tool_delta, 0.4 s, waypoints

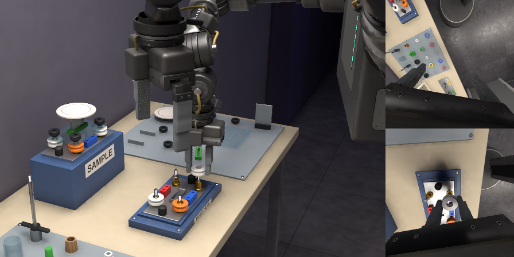R 22 645 1223, 0 100 0, 97 0 -25, 34. L -40 328 748, 0 100 0, 49 0 -87, 110. Camera 728, 1 41 91, 100 -1 0

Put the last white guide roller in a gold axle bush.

R501500503500500500491
